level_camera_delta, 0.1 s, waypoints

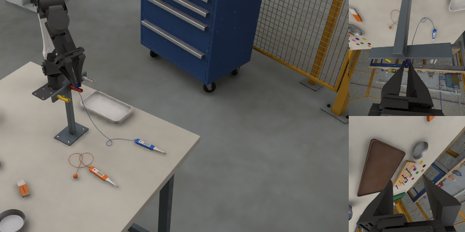R -541 937 756, 54 75 -38, 84 -46 29, 75. L -254 830 1092, 42 72 -55, 82 -5 56, 13. Camera 1062, 3 65 76, 100 -5 0

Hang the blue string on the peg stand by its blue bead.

L500500500500500500510
